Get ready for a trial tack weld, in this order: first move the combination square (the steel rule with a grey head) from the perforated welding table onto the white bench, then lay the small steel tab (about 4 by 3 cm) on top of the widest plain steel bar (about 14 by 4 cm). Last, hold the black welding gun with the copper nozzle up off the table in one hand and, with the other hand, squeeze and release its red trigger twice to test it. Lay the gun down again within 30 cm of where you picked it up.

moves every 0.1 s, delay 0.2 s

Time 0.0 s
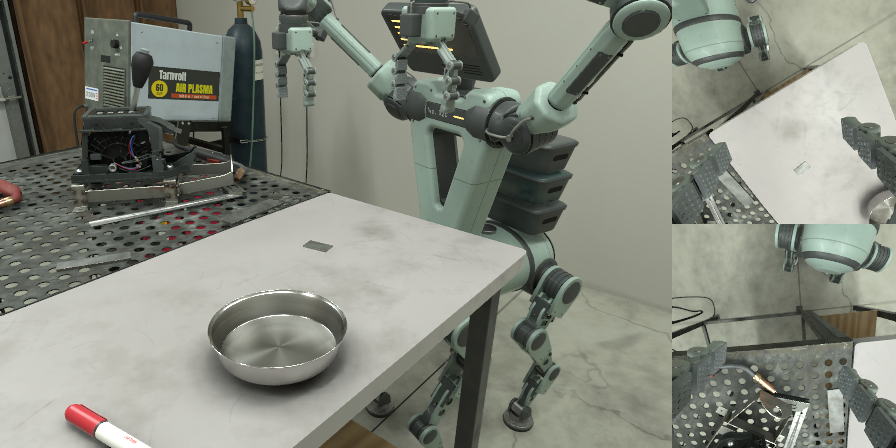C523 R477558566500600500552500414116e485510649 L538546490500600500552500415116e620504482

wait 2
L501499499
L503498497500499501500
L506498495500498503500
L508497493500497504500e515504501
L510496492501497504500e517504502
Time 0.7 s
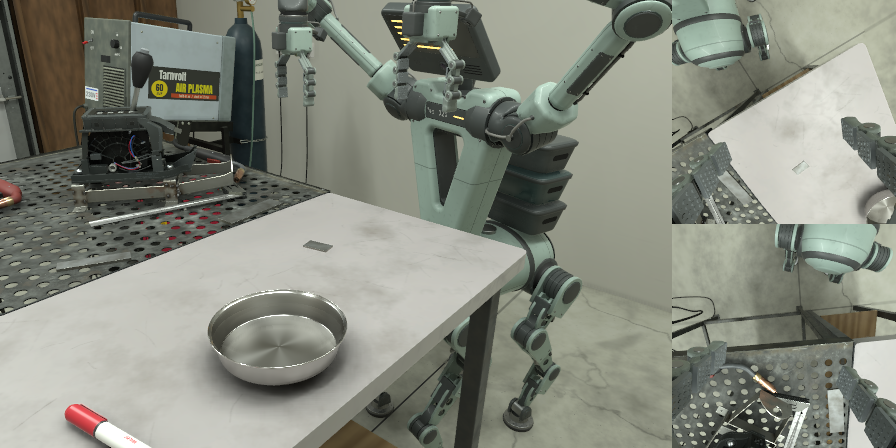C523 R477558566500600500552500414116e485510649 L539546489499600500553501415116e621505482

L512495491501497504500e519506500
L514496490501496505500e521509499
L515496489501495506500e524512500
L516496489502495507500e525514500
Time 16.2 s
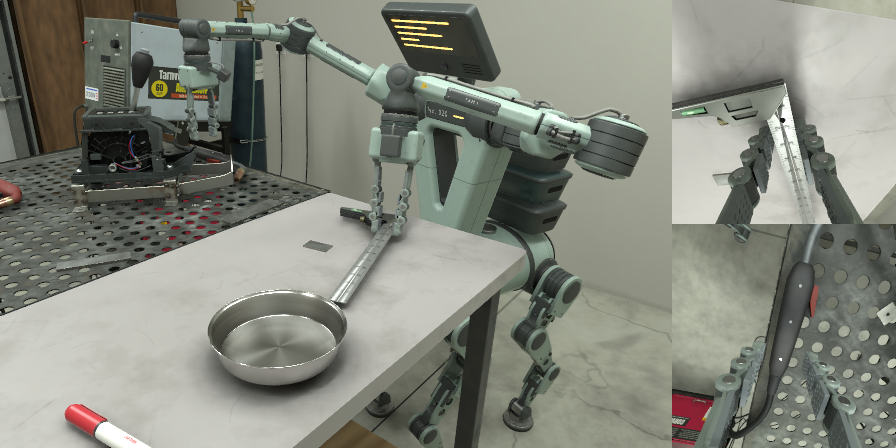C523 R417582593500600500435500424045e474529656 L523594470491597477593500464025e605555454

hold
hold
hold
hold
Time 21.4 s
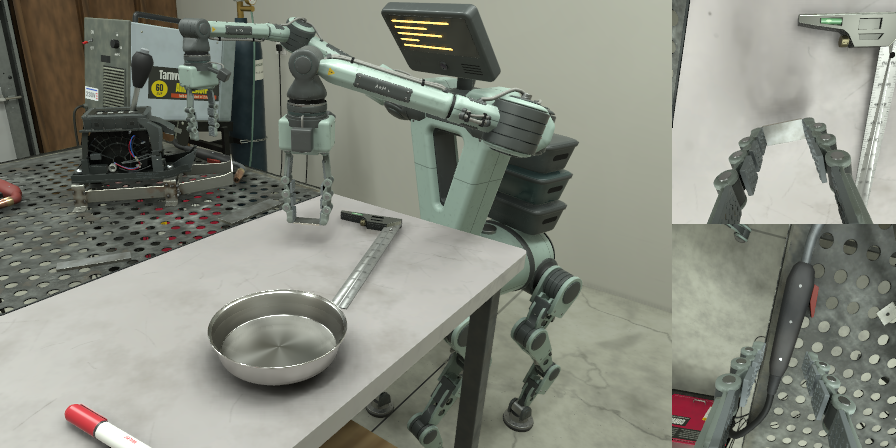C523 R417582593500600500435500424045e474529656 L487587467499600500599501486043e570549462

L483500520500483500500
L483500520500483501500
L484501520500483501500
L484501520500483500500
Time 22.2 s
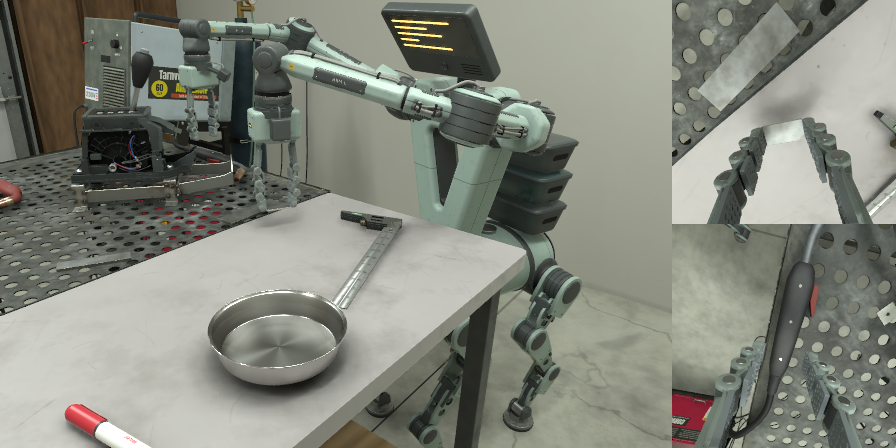C523 R417582593500600500435500424045e474529656 L472587486500600499592500540043e555547472

L484502520501483500500
L484504520500483501500
L485506518500484501500
L486507516500485500500
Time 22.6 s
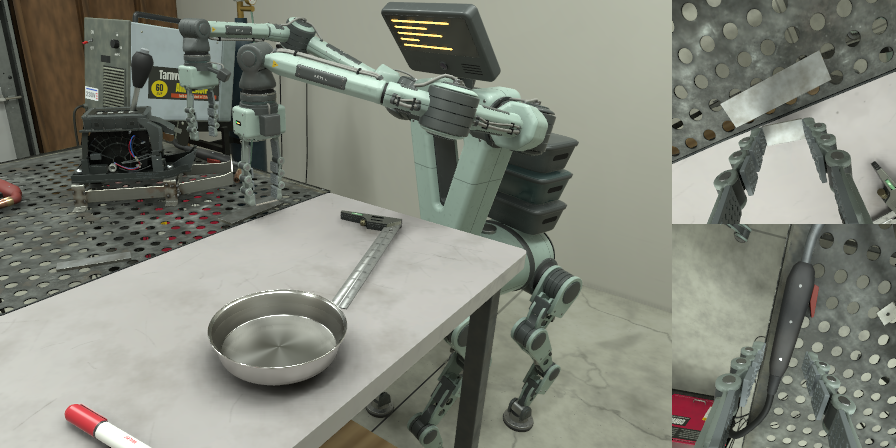C523 R417582593500600500435500424045e474529656 L464588496500600499576500565043e545546480

L490507513500488500500
L494505508500492501500
L497502503
L499500501500499500500
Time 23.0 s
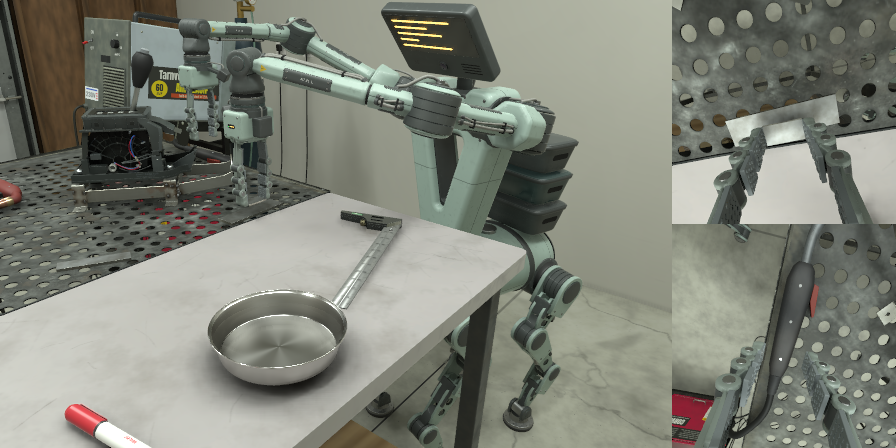C523 R417582593500600500435500424046e474529656 L460591501500600499563500577043e541547484

hold
hold
L500505499
L499509498501501499500
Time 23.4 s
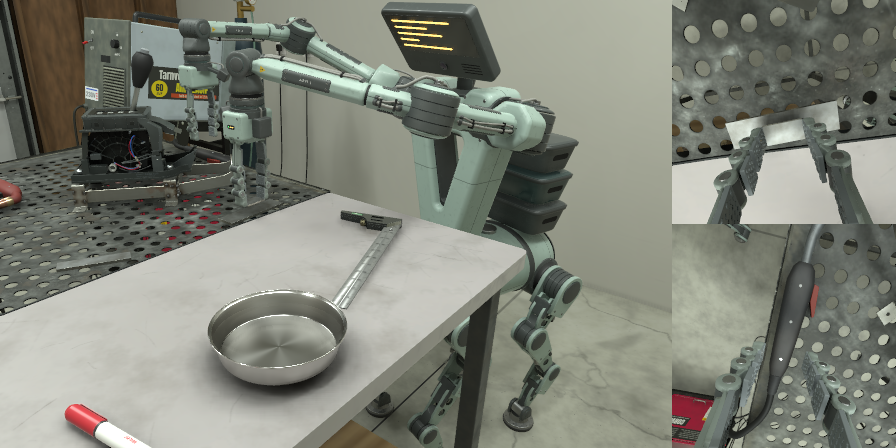C523 R417582593500600500435500424045e474529656 L459591502500600499562501579043e541547484

L499510499
L500507500500500500513
L501503500
hold
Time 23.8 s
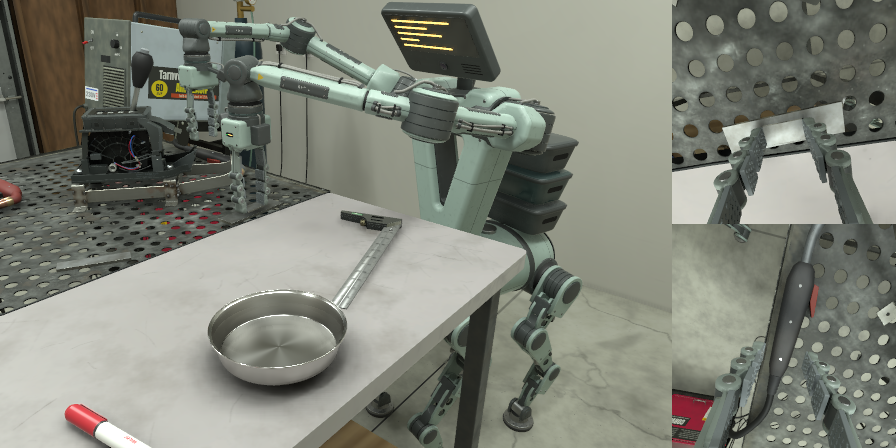C523 R417582593500600500435500424046e474529656 L459595501501600500562499578043e540549484

hold
L500500500
hold
hold
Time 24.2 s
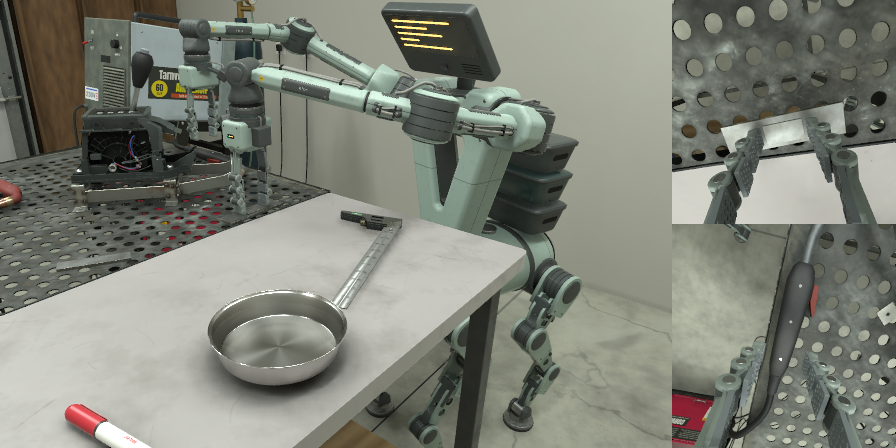C523 R417582593500600500435500424045e474529656 L459595501500600500562500578056e541549484

hold
L500491500e501493502
L499482502501500501500e502488503
L498473507505501506500
L498468514509502510509
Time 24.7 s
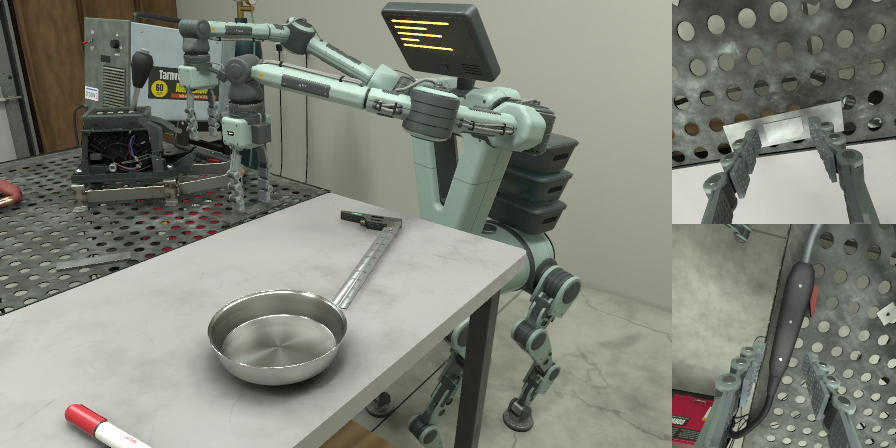C523 R417582593500600500435500424046e474529656 L459592501500600500562500579056e541548484

L497470521510502511500
L495475529511502512500
L495479534512501513500
L495481537512501513500
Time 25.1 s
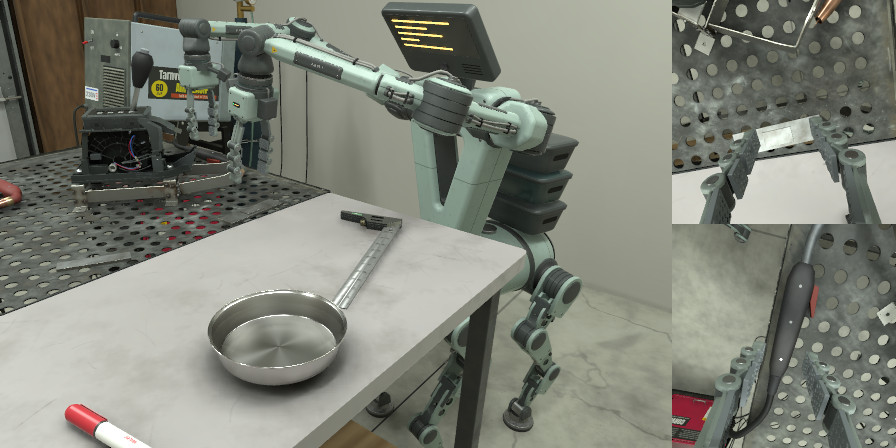C523 R417582593500600500435500424045e474529656 L457578511483597515564499576066e546545480

L494482540511502512500e507505493
L494484541511502512500e505505494
L495487540512502513500e504510493
L495490539512502513500e504513493
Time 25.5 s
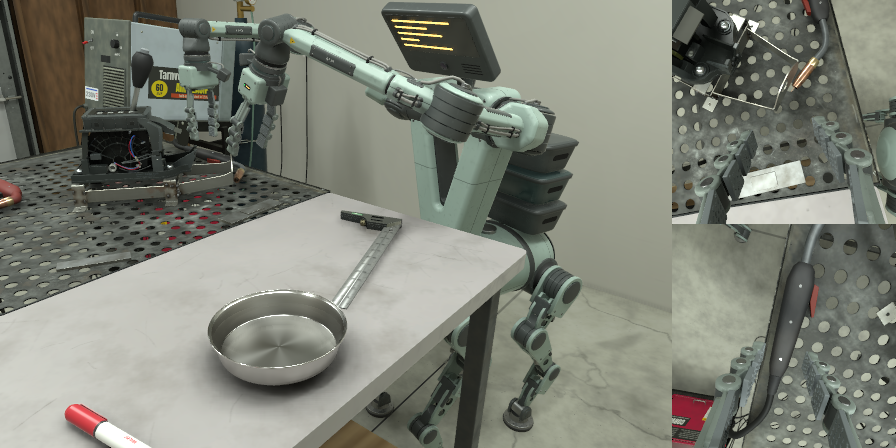C523 R417582593500600500435500424045e474529656 L455570528465588532566499575065e549547476

L494492540512502512500e502514495
L494493542511503513500e505499496
L495494540511503512500e511480497
L496494535510502511500e512473499
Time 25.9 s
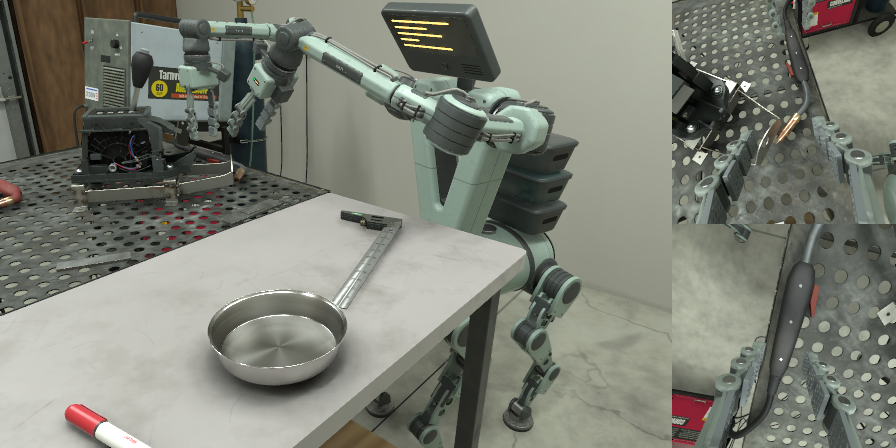C523 R417582593500600500435500424045e474529656 L452566547451573547569500572065e550550474

L496496526508501509500e508479501
L497497517506500506500e504487502
L499499508e502494501
L500500502e500499500
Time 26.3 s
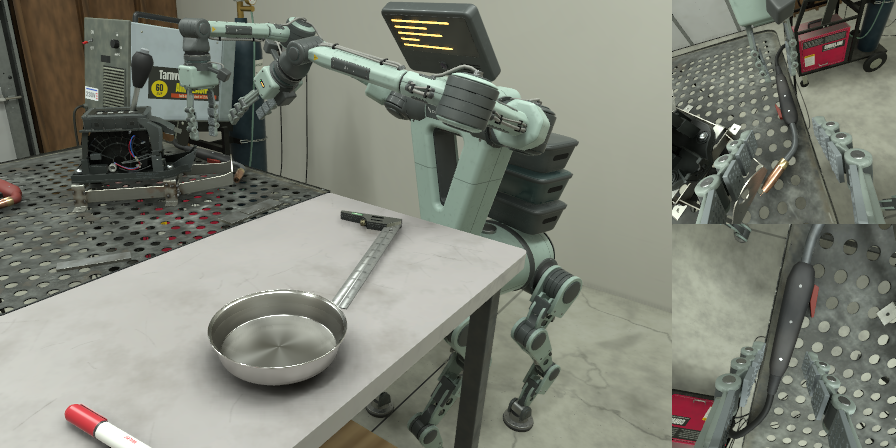C523 R417582593500600500435500424045e474529656 L451564558443560556570500571065e553542474

hold
hold
R497506502
R494513505
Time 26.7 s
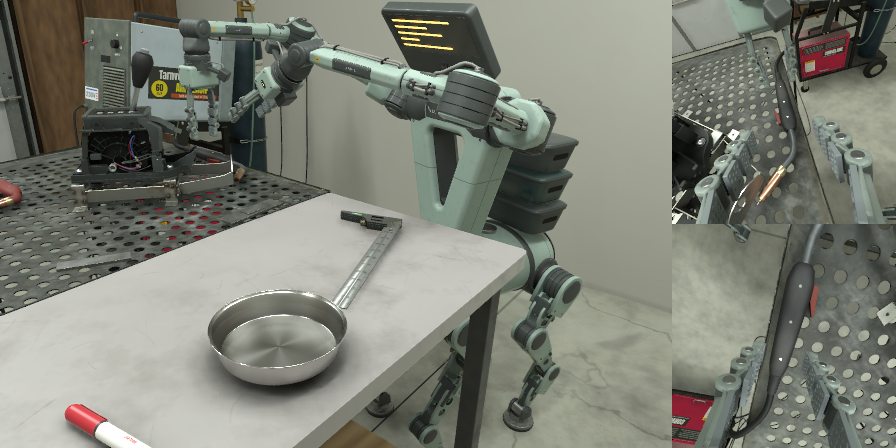C523 R417582593500600500435500424045e474529656 L451564560442559557570500571065e554540475

R493519506500501500500
R494522505
R496520502
R499517500
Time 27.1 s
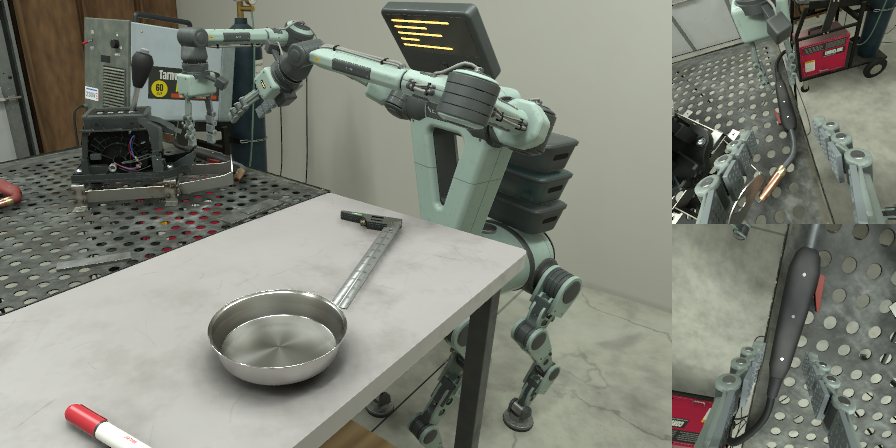C523 R414588595500600500435500424045e473531656 L451564559442559557570500571065e554540475

R500512500e497510503
R500508500e497510503
hold
R500502500
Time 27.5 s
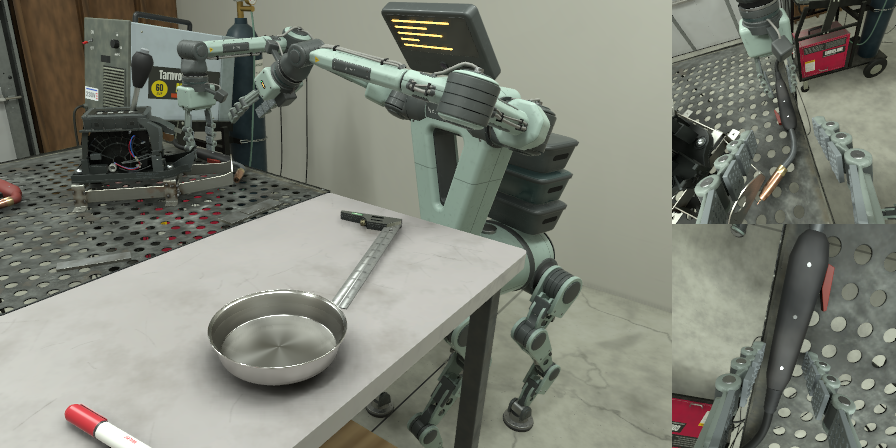C523 R414595595500600500435500424046e471536658 L451564559442559557570500571065e554541475

hold
R500502500500500500460
R500502500500500500460
R500502500500500500460
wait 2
R499502499499500500461
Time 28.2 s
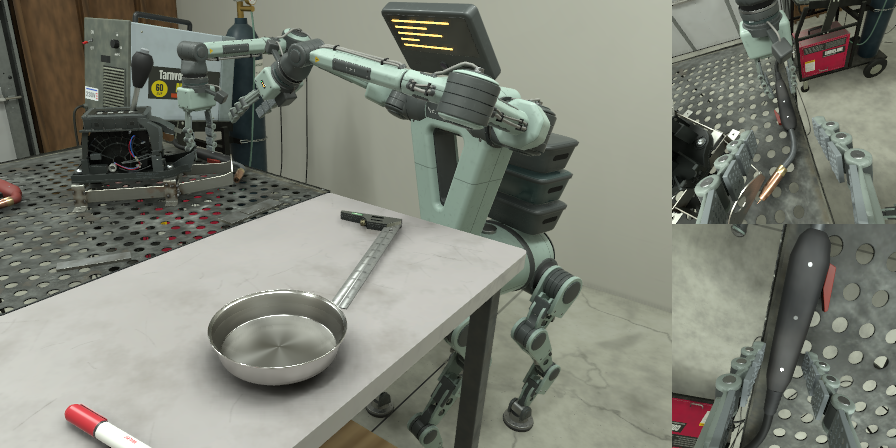C523 R414595596500600501435501424039e471536658 L451564559442559557570500571065e554541475

hold
hold
hold
hold
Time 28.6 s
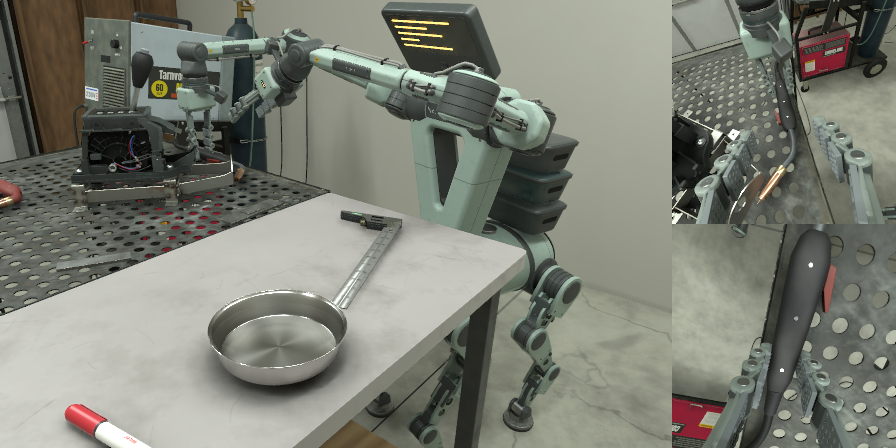C523 R414595595500600500435500424028e471536658 L451564559442559557570500571065e554541475

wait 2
R502493498
R505483496
R511469490499498500500
R516461485
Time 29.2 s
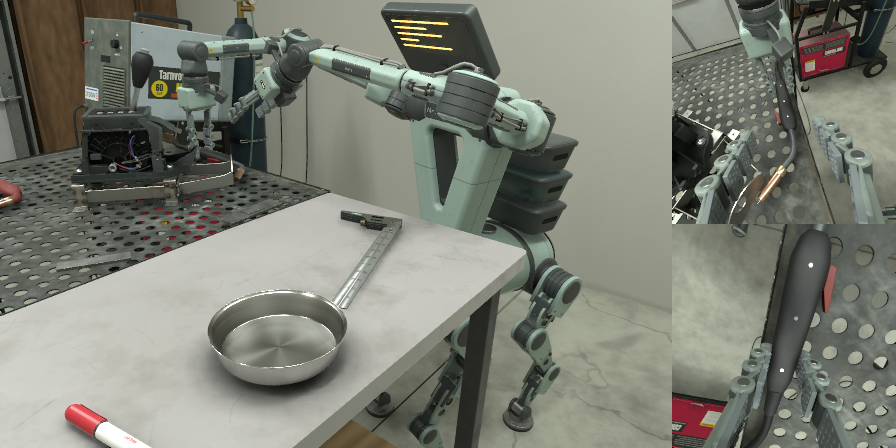C523 R414594595500600501435501424028e471536658 L451564559443559557570500571065e554541475

R520461480
R521467478500502500500
R518476482
R513485488500501500500
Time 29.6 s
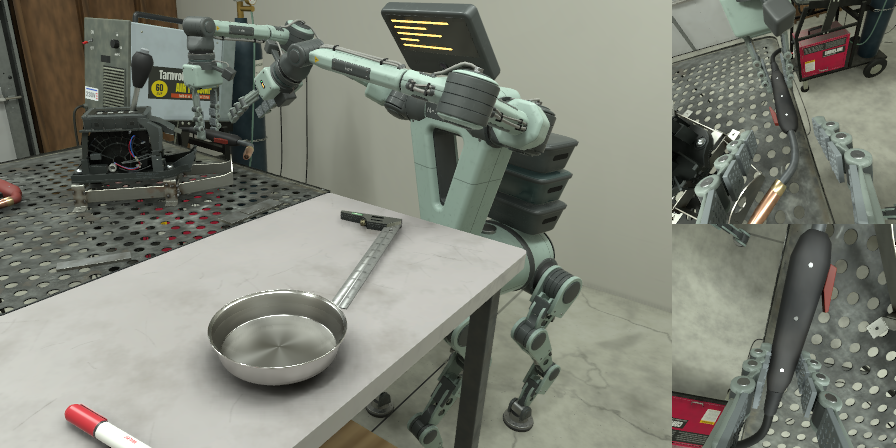C523 R421579588500600500436500423028e473531655 L451564559443559557570500571065e554541475

R507493494
hold
hold
R500497500
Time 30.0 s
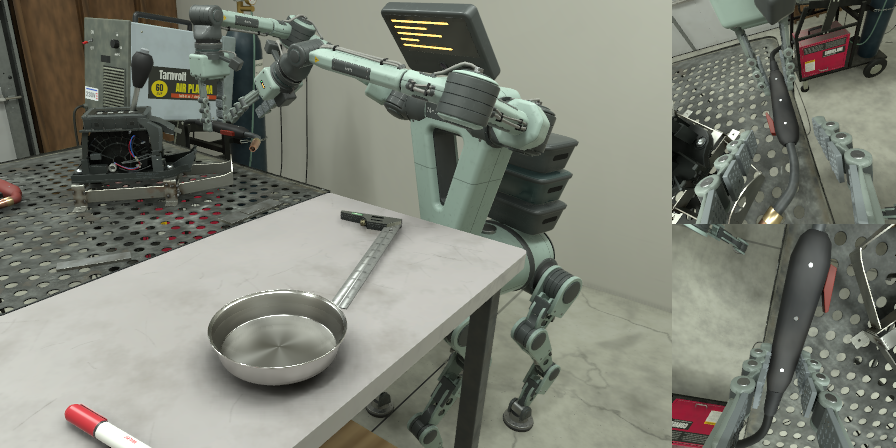C523 R426574583500600499434499425028e474527653 L451564559443559557570500571065e554541475

hold
hold
hold
hold
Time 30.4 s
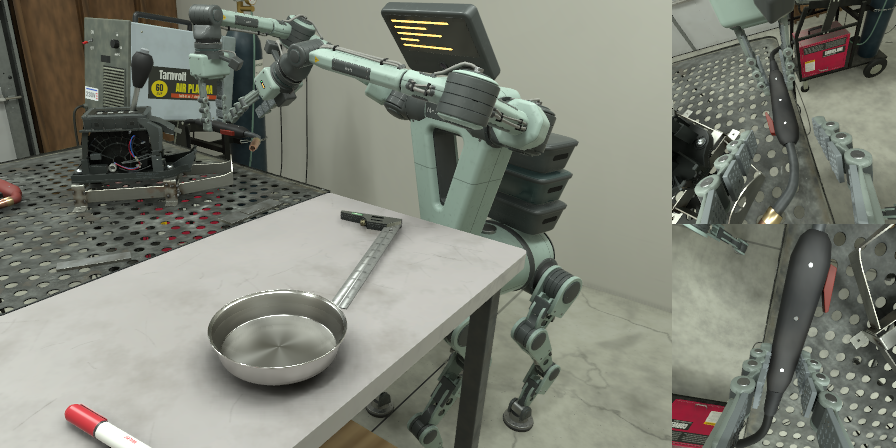C523 R426574583500600499434499425028e474527653 L451564559442559557570500571065e554541475

hold
hold
hold
hold
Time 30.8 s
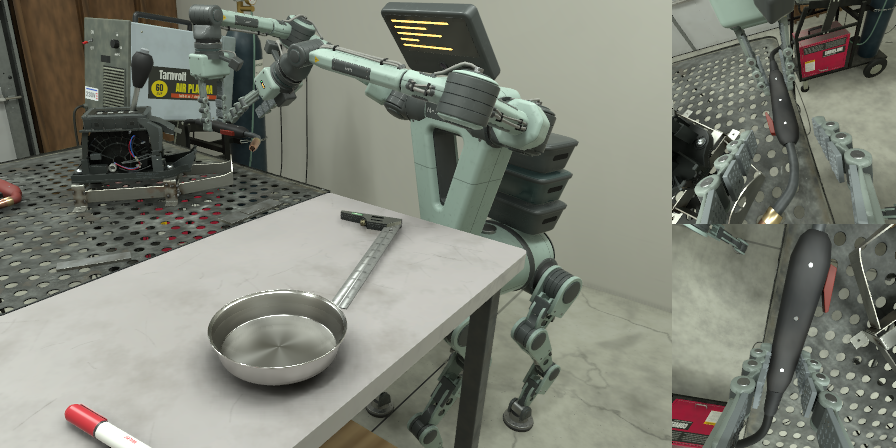C523 R426574583500600499434499425028e474527653 L451564559442559557570500571065e554541475

hold
hold
hold
hold
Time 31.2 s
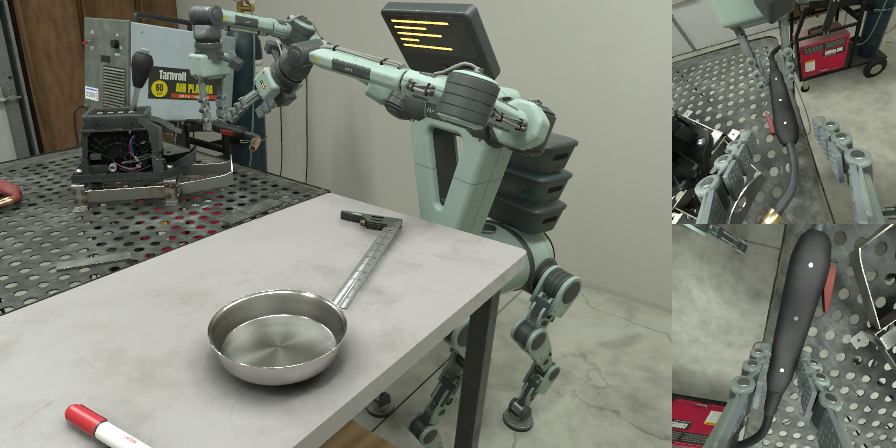C523 R426574583500600499434499425028e474527653 L451564559442559557570500571065e554541475

hold
hold
hold
hold
